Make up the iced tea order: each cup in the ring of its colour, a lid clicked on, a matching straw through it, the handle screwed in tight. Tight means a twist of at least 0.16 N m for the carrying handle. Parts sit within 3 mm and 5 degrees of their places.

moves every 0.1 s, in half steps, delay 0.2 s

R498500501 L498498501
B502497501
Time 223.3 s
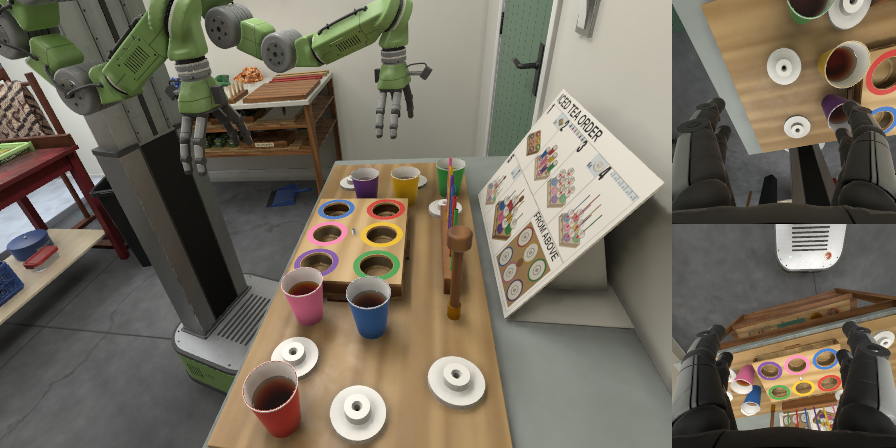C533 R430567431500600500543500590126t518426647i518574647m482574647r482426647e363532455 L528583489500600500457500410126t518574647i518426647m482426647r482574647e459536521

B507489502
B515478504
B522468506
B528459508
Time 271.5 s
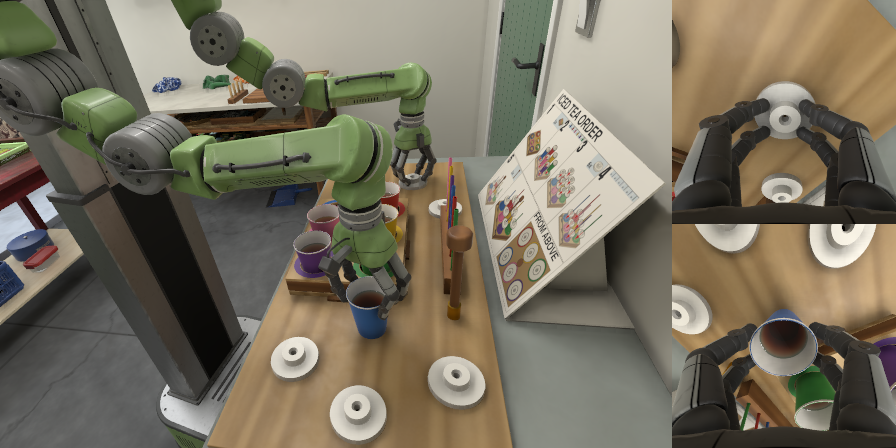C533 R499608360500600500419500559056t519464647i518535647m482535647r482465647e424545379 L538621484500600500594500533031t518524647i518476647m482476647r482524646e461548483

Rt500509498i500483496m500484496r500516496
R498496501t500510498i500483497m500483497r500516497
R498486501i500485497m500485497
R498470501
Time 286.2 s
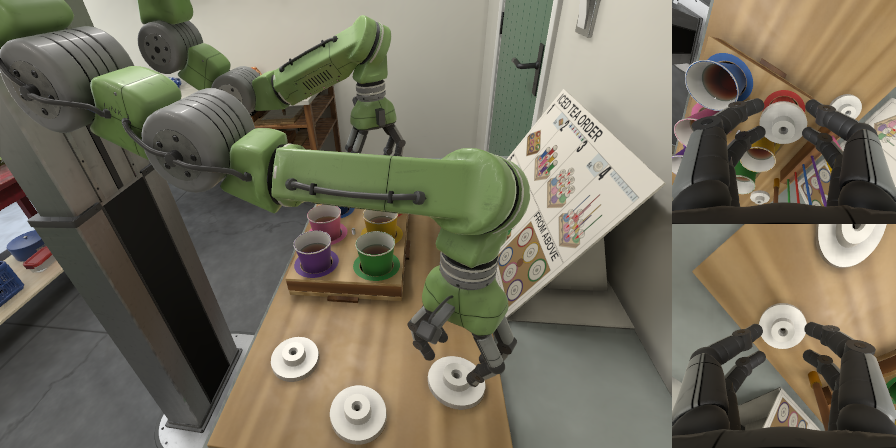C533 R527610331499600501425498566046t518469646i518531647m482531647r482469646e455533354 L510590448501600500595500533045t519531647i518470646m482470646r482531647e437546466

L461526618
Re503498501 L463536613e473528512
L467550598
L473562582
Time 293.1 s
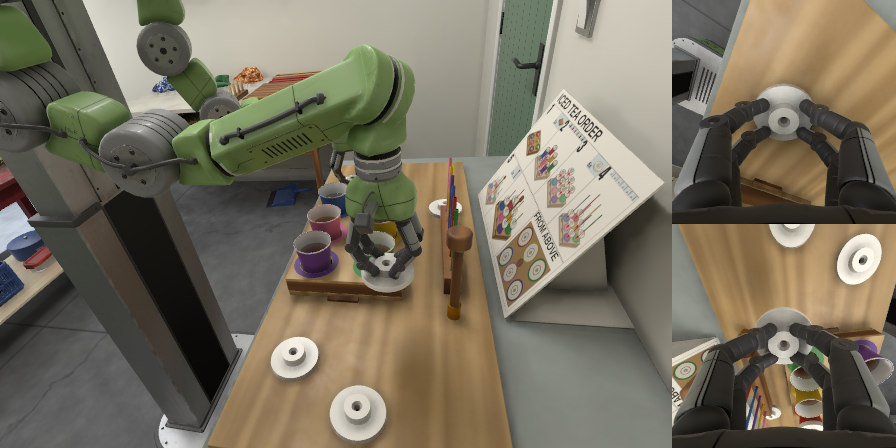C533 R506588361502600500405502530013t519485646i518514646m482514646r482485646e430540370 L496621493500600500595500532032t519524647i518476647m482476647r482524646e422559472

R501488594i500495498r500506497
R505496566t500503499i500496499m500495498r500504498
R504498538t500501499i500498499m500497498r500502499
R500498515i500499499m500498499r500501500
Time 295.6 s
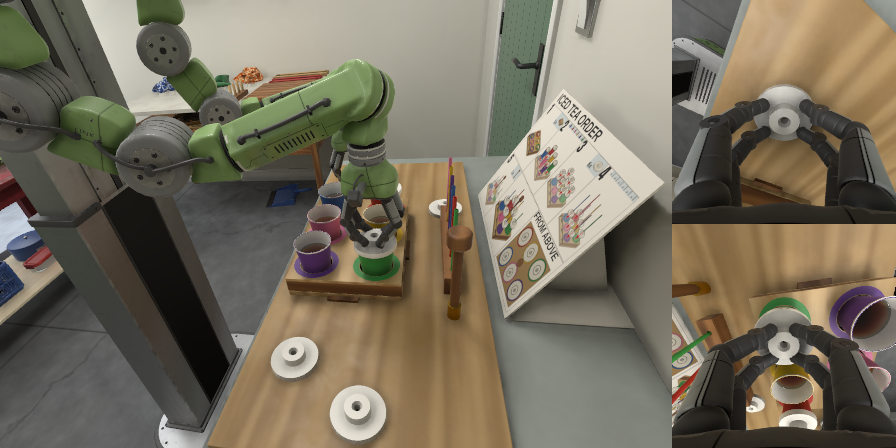C533 R505598388501600500405501530012t518486646i518514645m482514645r482486645e429546378 L496621493500600500595500532032t519524647i518476647m482476647r482524646e422558472

R497534497i500488496r500511496
R497534497m500488496
hold
hold
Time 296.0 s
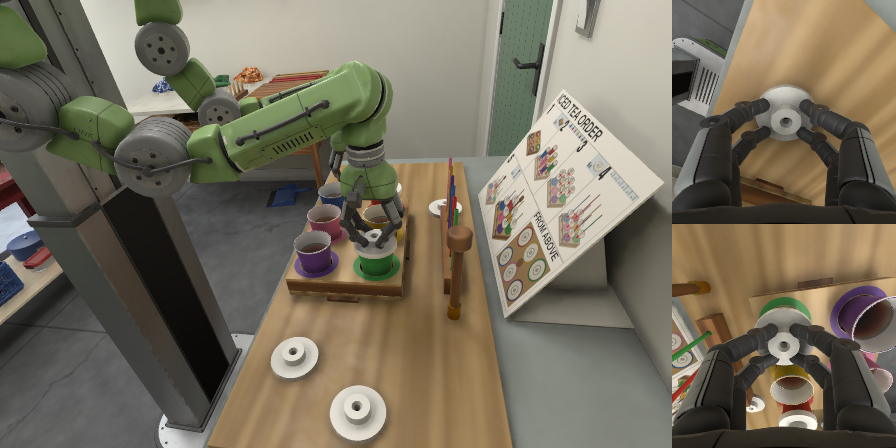C533 R505598388502600500405502530011t519487645i518514644m482513645r482486645e429546378 L495621493500600500595500532032t519524647i518476647m482476647r482524646e422558472

R497516497t500504499i500494498m500494498r500506498 Lt500495500i500505500m500505500r500496500
R497502497t500500501i500499500m500499500r500501500
R497498499t500499500i500501500m500501500r500499500 Lt500495500i500506500m500505500r500496500
Rt500498500i500502500m500501500r500499500 Lt500495500i500505500m500505500r500496500
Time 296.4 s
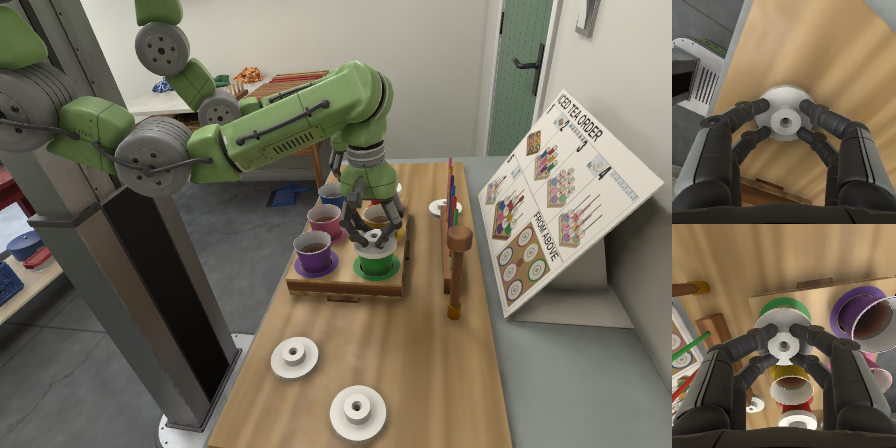C533 R504598388501600500405501530011t519486645i518514644m482513645r482486645e429546378 L496621493500600500595500532030t519523647i518477647m482477647r482523646e422559472

Rt500497500i500502500m500502500r500498500 Lr500496500
Rt500497500i500503500m500502500r500497500 Lt500499500i500503499m500503499r500498500
Rt499489501i500511501m500511501r500489501 Lt500495498i500508497m500508497r500493498
Rt499483501i500515501m500516501r500483501 L497496499t500491497i500513495m500513495r500488496
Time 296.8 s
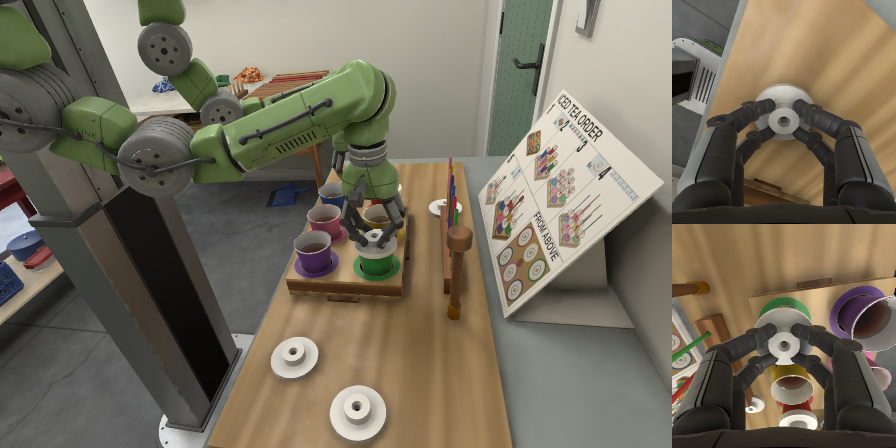C533 R505598388500600500405500530015t519484645i518516645m482515645r482485645e429546378 L496621493500600500595500532017t519516647i518483647m482483647r482518646e422559472

R499496498i500512501m500513501r500485501 L499482498t500490496i500514495m500514495r500486495
R497492499t500489501i500506501m500511501r500493501 L500462496i500511496
R497478497t500499501i500502501m500505501 L500434489t499494498i500508498m500509497r500491497
R495468494m500501501 L501410482t499496499i500505499m500506498r500494498
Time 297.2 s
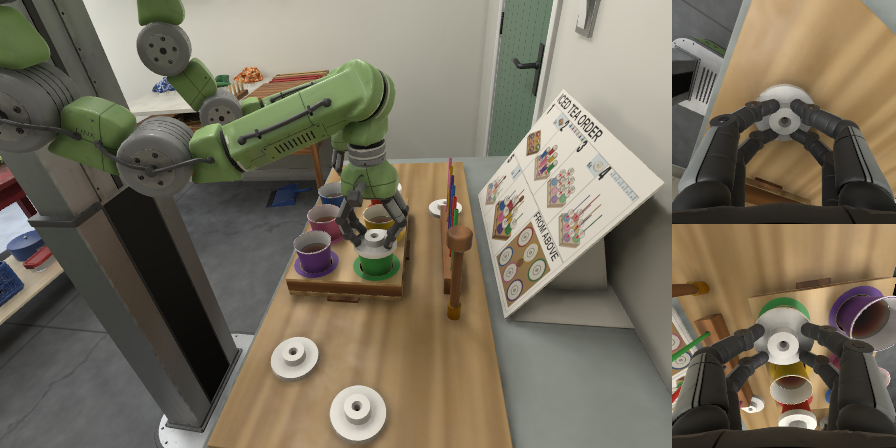C533 R504598388500600500405500530044t518469646i518529646m482528646r482470646e429546378 L496619493500600500595500532010t519514646i518488645m482487645r482515645e422558472

R491464471500504500500t500504500m500499500r500501500 L502402466t500498499i500503499m500504499r500496499
R488470444500508500500m500498500 L506408449t500499499i500501499m500502499r500498499
R482480412500512500500 L505418428i500500499m500501500r500499500
R477492390500514500500 L501428410t499500500i500499500m500500499r500501500
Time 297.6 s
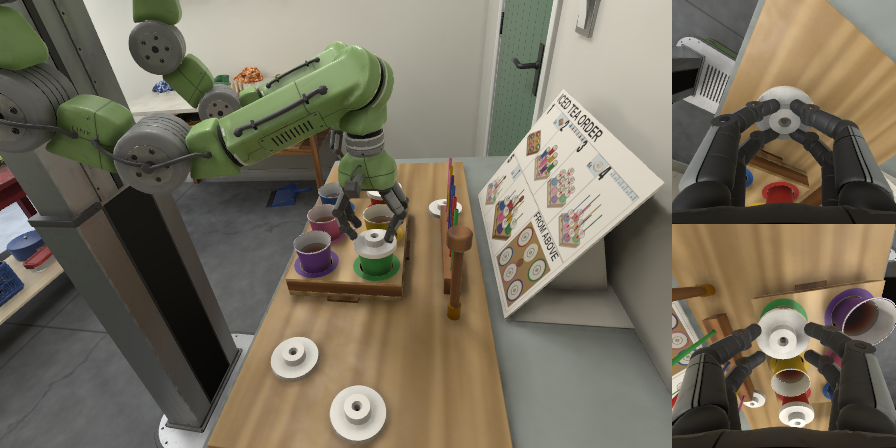C533 R504592385500600500405500531047t518468647i518531647m482532647r482469646e428544377 L497603489501600500595499532010t519514646i518488646m482487646r482514646e423555472

R472500381498518501500e489502481 L490444395t500499500i500502500m500502499r500498499e494458492
R472504381498522501500 L480456388t500496499i500506499m500506498r500495498
R475510382500522500500 L466470386t500494498i500508497m500508497r500492497
R474518384500522500500 L455480391t500495498i500507497
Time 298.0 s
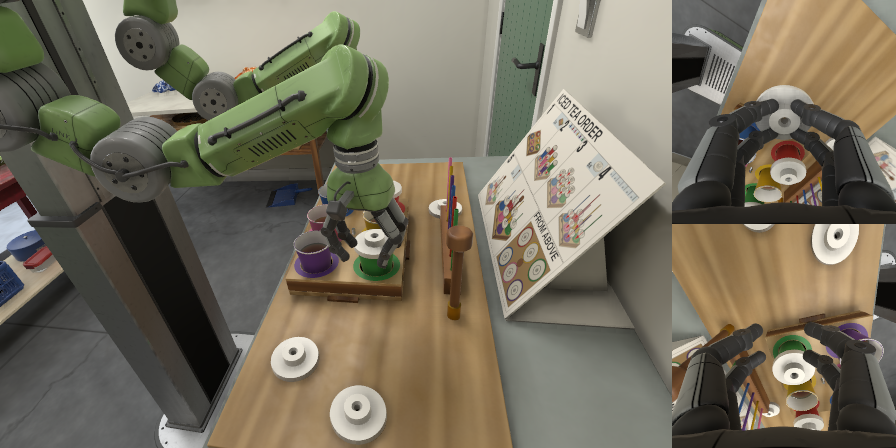C533 R500590364500600500409500541046t518469647i518531647m482531647r482469646e424544371 L497588472501600501595499532012t518515646i518486646m482486646r482515646e423547471

R475526386498522501500 L453488410498500501500t500497499i500504499m500504499r500496499
R476536394498520501500 L455494430t500499499i500501499m500502499r500498499
R481548410498518501500 L469498455t499500500m500501500r500499500
R484558426497516499500 L480500474i500499500m500501500r500501500
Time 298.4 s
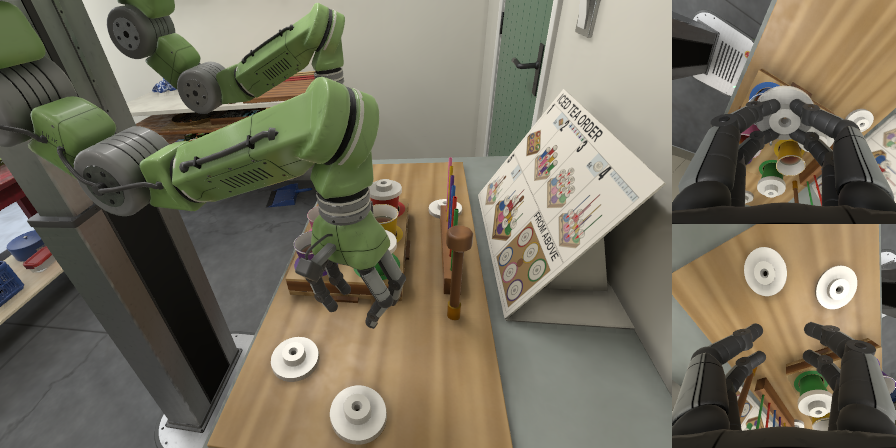C533 R495594340500600501417500555046t518469647i518531647m482531647r482469646e423545364 L489583450501600501595499532010t519513646i518488645m482487645r482514645e418542470

R489564450497512499500 L491502489t500498499i500502499m500503499r500497499
R492560473497508499500 Lt500496499i500505499m500506498r500494498
R495544489
R497526497497502499500 Lt500495499i500506498m500507498r500494498
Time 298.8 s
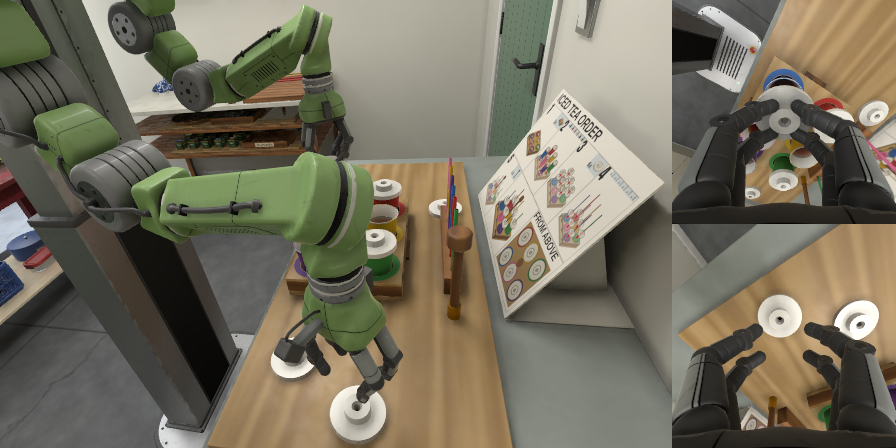C533 R491605323500600501423499564045t518469647i518531647m482531647r482469646e424548359 L485582443500600501595499532012t518514646i518487645m482486646r482515646e416541471

R498512501 Lt500497498i500505498m500505498r500495498
R499504503 Lt500499499i500502499m500503499r500498499
Li500501500m500501500r500499500
Lt499500500
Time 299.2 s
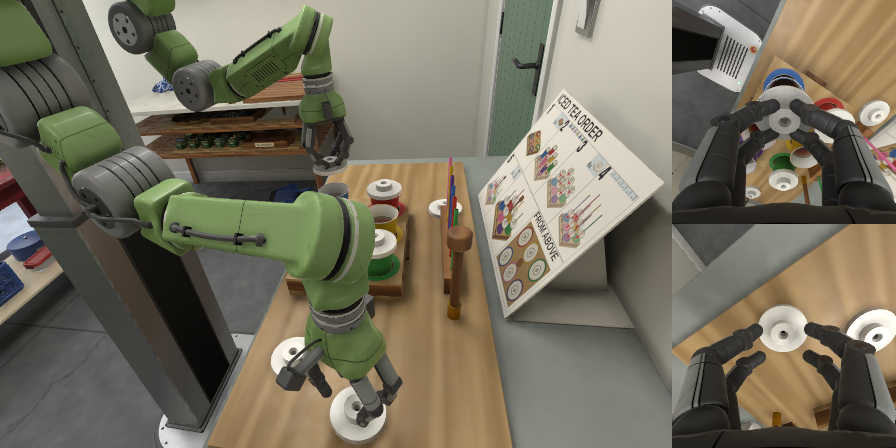C533 R491612321500600500425500566045t518469647i518531647m482531647r482469646e424549359 L485583443500600500595500532010t519513646i518487645m482487646r482515645e416541471

Lt499497500i500504499m500504499r500496499
Lt500497499m500504498
Lt500498499i500502499m500503498r500497499
Lt500499499i500501499m500501499r500499499
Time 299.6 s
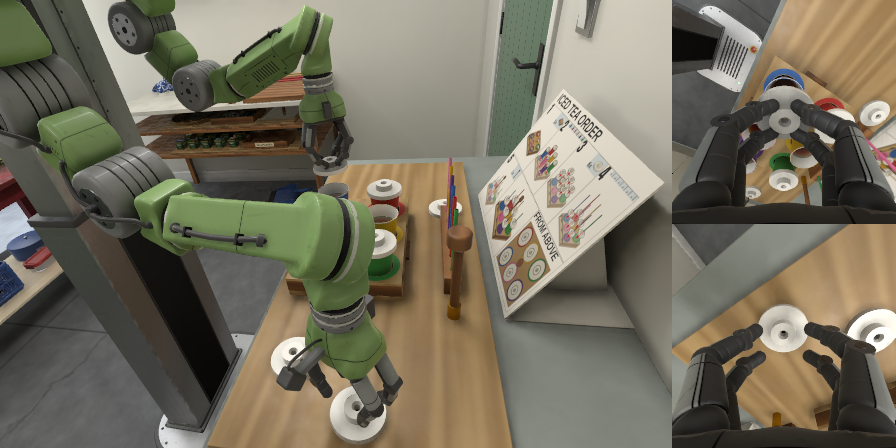C533 R491612322500600500425500566045t518469647i518531647m482531647r482469646e424549359 L485583443500600500595500532011t518514646i518487646m482487646r482515646e416541471

Lt499500500i500499500
Lt500499500i500501500m500501500r500499500
R498500501t500503500i500497500m500497500r500503500 L498500501t500496498i500505498m500506498r500495498
R501508502t500505500i500495500m500495500r500505500 L498512501t500494498i500508497m500508497r500492498
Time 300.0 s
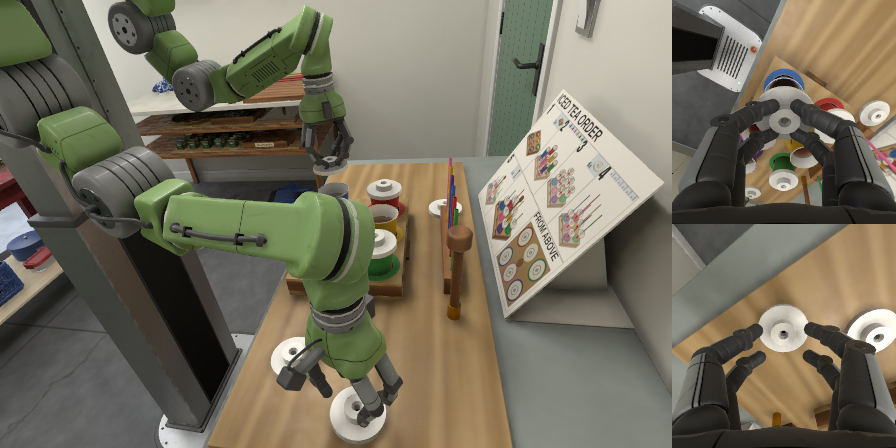C533 R491612322500600500425500566045t518469647i518531647m482531647r482469646e424549359 L485583443500600500595500532011t519514646i518487645m482487645r482515645e416541471

R501520502t500505500i500495500m500495500 L496526502t500495499i500506498m500507498r500493498
R501528502t500504500i500496500m500495500r500505500 L496540502r500494498
R501528502t500503499i500495499m500495499r500505499 L498546501t500497499i500504499m500505499r500496499
R498524501t500501500i500498500m500498500r500501500 L498544501t499499499i500503499m500503499r500498499
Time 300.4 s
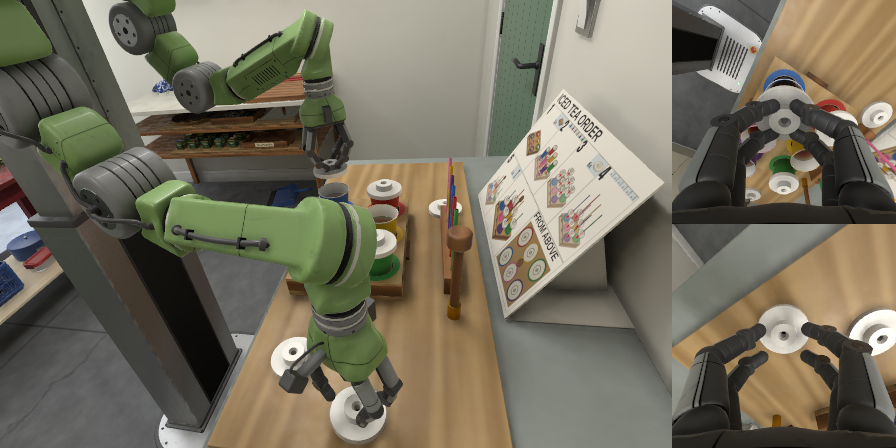C533 R491615322500600500425500566037t518474647i518527647m482527647r482473646e424550359 L485585443500600500595500532009t519513646i518488645m482487645r482514645e416543471

R498518501r500501500 L498536501t499500500i500501500m500501500r500499500
R498510501 L496526502t499501500i501500500m500500499r500501500
L498518501i500499500
L498514501i500499500m500499500r500501500
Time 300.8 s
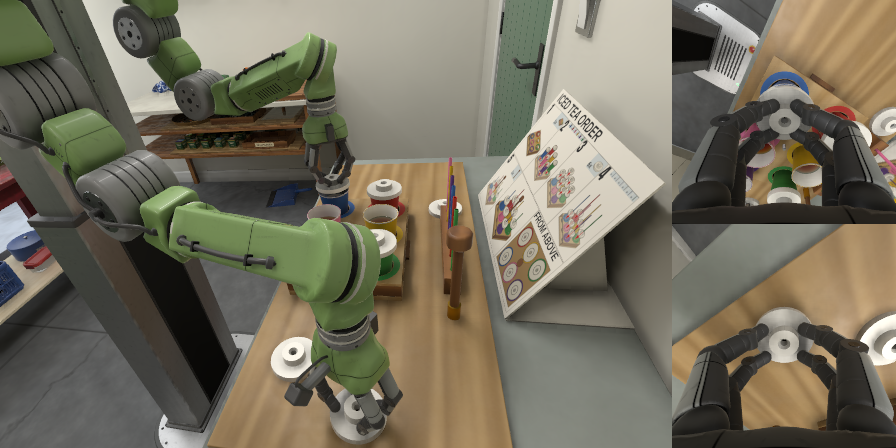C533 R492620322500600500425500566032t518476646i518523646m482524646r482476646e424551359 L485595443500600500595500532011t519514646i518487646m482487646r482515646e415547471

L498514501
L498514501t500497499i500504499m500504499r500496499
L496518502t500495498i500508497m500509497r500492497
L496526502t500493497i500511496m500512496r500489496
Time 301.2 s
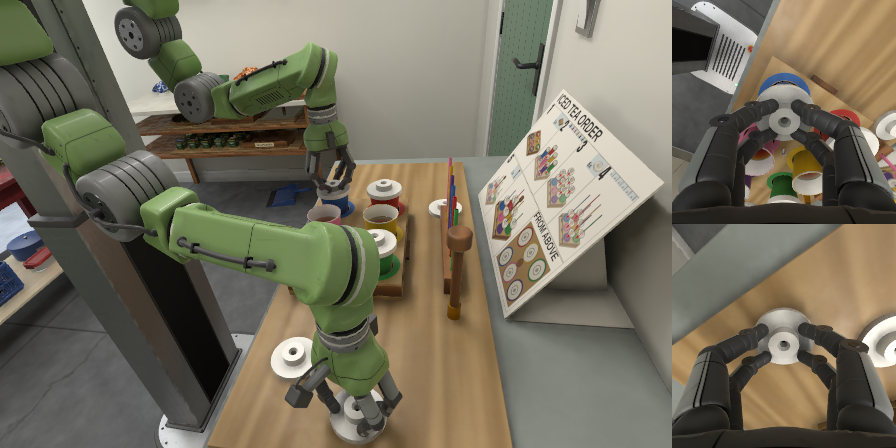C533 R492621322500600500425500566032t518476647i518524646m482524647r482476646e424551359 L485598443500600500595500532012t518514646i518486646m482485646r482516646e414548472

L496532502t500492497i500512496m500513496r500489496
L496532502m500512496r500489496
L496534502i500512496
hold
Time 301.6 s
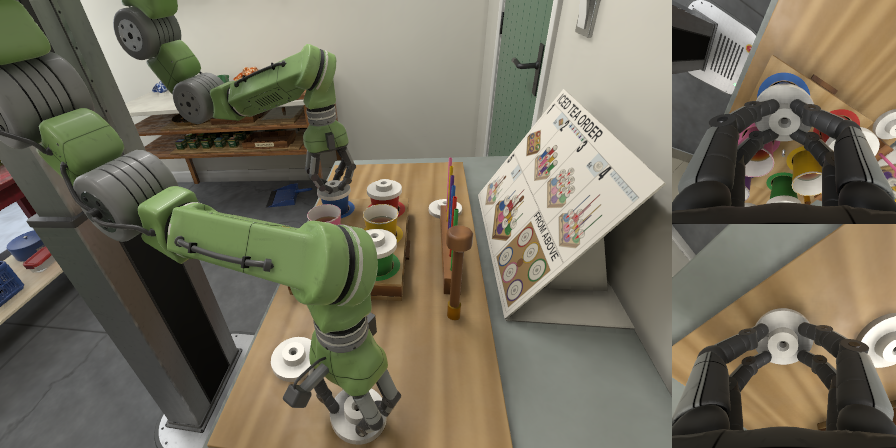C533 R491620322500600500425500566032t518476647i518524646m482524647r482476646e424551359 L485598443501600500595499532011t519514645i518487645m482487645r482515645e414548472

hold
hold
R505502502
R507502501
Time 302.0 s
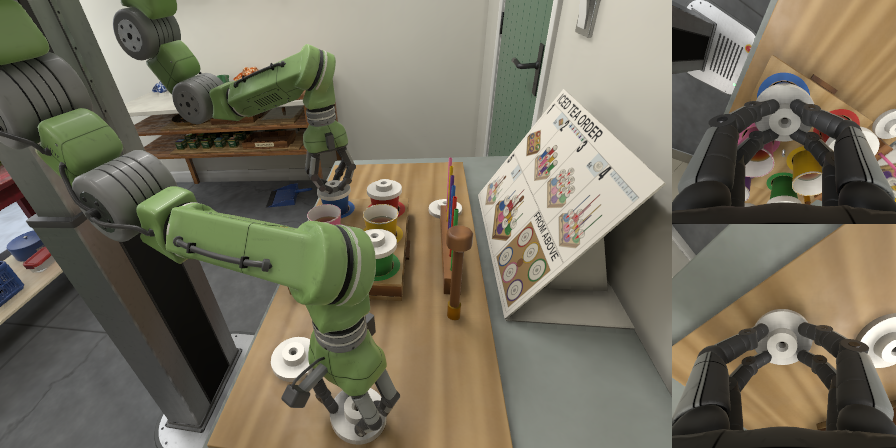C533 R491620322500600500425500566032t518476647i518524646m482524647r482476646e424551359 L485598443502600500595498532011t519514645i518487644m482487645r482515645e414548471

R510502502
hold
hold
hold
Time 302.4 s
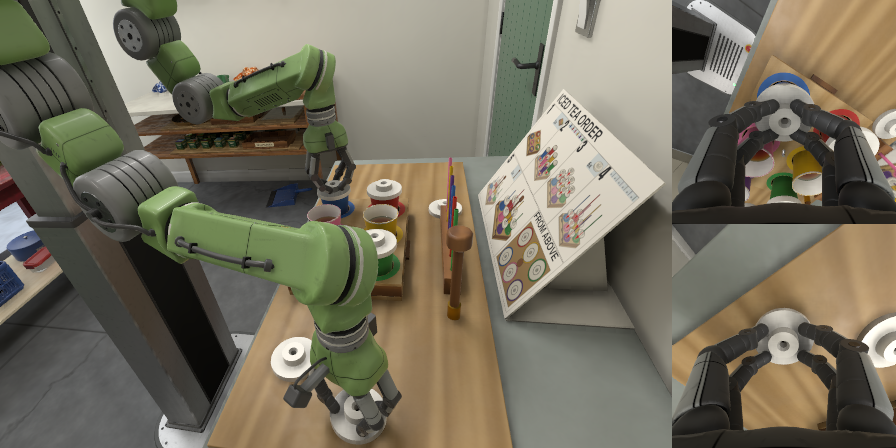C533 R492621322500600500425500566032t518476647i518524646m482524647r482476646e425551359 L485598443502600500595498532011t519514645i518487644m482487645r482515645e414549471

Rt500505500i500496500m500495500r500504500 L497516503t500495499i500507498m500507498r500493498
Ri500495500 L497502503t500499500i500501500m500501500r500499500
Rt500505500i500495500m500495500r500504500 L499498503t500501500i500499500m500499500r500501500
Rt500505500i500495500m500495500r500504500 Lt500502500i500498500m500499500r500501500
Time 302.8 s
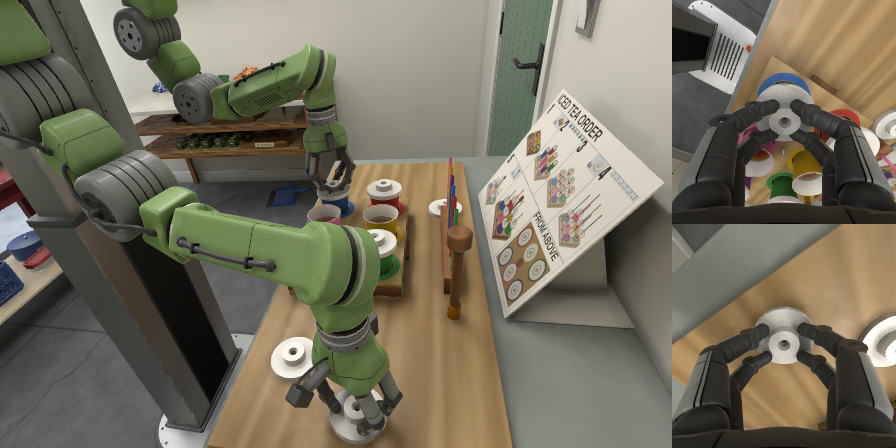C533 R492621322500600500425500566028t518478647i518522647m482522647r482478646e425551359 L485598443501600500595499532011t519514645i518487645m482487645r482515645e414548471

Ri500501500r500504500 Lt500503500i500498500m500498500r500502500
Rt500502499i500497499m500497499r500502499 Lt500503500i500497500m500497500r500503500
Rt500506498i500490497m500491497r500509498 Lt500509500i500491500m500490500r500509500
R500496500r500507498 L498500501t499516501i500484501m500484501r500516501
